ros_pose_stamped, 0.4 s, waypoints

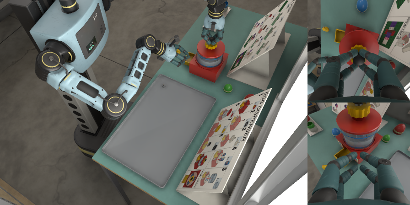R 477 137 116, 64 42 -64, 56 -83 0, 4, tips 19 -10 131, 19 10 131, -19 9 131, -19 -9 131. L 582 205 197, 0 0 -100, 100 8 0, 1, tips 19 8 131, 19 -9 131, -19 -8 131, -19 8 131. Base. Camera 704 -698 1061, -25 49 -83, 94 34 -7
right_pose: {position: {x: 0.4770, y: 0.1371, z: 0.1161}, orientation: {x: -0.867, y: -0.264, z: -0.404, w: 0.121}}
right_gripper: {position: 0.0038}
right_thumb: {thumb_x: 0.0186, thumb_y: -0.0103, thumb_z: 0.1312}
right_index: {index_x: 0.0186, index_y: 0.0097, index_z: 0.1310}
right_middle: {middle_x: -0.0186, middle_y: 0.0095, middle_z: 0.1311}
right_ring: {ring_x: -0.0186, ring_y: -0.0095, ring_z: 0.1311}
left_pose: {position: {x: 0.5818, y: 0.2050, z: 0.1971}, orientation: {x: -0.680, y: -0.733, z: -0.001, w: 0.001}}
left_gripper: {position: 0.0009}
left_thumb: {thumb_x: 0.0189, thumb_y: 0.0081, thumb_z: 0.1308}
left_index: {index_x: 0.0186, index_y: -0.0089, index_z: 0.1309}
left_middle: {middle_x: -0.0186, middle_y: -0.0081, middle_z: 0.1306}
left_ring: {ring_x: -0.0186, ring_y: 0.0082, ring_z: 0.1310}
base: {forward: 0.0000, left: 0.0000, turn_left: 0.000}

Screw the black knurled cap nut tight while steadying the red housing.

right_pose: {position: {x: 0.4767, y: 0.1374, z: 0.1163}, orientation: {x: -0.867, y: -0.264, z: -0.404, w: 0.121}}
right_gripper: {position: 0.0042}
right_thumb: {thumb_x: 0.0186, thumb_y: -0.0105, thumb_z: 0.1313}
right_index: {index_x: 0.0186, index_y: 0.0100, index_z: 0.1316}
right_middle: {middle_x: -0.0186, middle_y: 0.0102, middle_z: 0.1317}
right_ring: {ring_x: -0.0186, ring_y: -0.0102, ring_z: 0.1317}
left_pose: {position: {x: 0.5813, y: 0.2059, z: 0.1975}, orientation: {x: -0.704, y: -0.710, z: -0.003, w: 0.001}}
left_gripper: {position: 0.0000}
left_thumb: {thumb_x: 0.0183, thumb_y: 0.0035, thumb_z: 0.1289}
left_index: {index_x: 0.0186, index_y: -0.0005, index_z: 0.1273}
left_middle: {middle_x: -0.0186, middle_y: -0.0026, middle_z: 0.1275}
left_ring: {ring_x: -0.0186, ring_y: 0.0001, ring_z: 0.1275}
